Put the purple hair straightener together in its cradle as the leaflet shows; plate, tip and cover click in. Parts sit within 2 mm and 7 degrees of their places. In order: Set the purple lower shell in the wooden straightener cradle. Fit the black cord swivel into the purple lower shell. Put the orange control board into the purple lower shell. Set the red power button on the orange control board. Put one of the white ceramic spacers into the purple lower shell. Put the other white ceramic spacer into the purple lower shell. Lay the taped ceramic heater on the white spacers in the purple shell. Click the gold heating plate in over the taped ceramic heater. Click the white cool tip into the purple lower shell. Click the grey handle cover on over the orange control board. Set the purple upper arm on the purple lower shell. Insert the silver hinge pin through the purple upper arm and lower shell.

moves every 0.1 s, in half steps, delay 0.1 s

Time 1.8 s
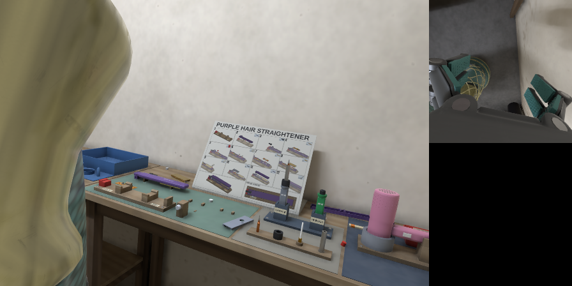C510 R585540322500600500560500420112e489412308

hold
B500500502
B500500506
B500500513
B500500520
R498500502 B500500527
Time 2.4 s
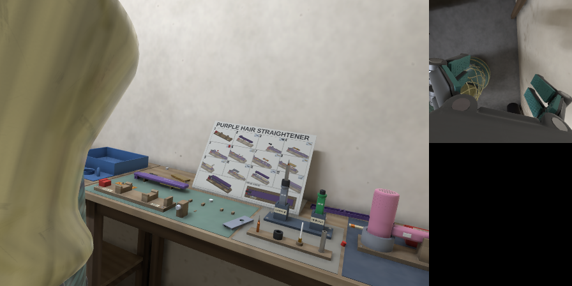C510 R584540328500600500563500422112e489412310

B500500534
B500500540
R500498502 B500500545
B500500550
R498500502 B500500556
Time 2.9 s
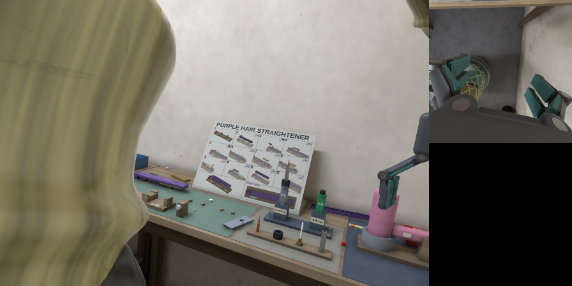C510 R578540352500600500574500433112e486412320

B500500561
B500500566
B500500570
B500500574
B500500577
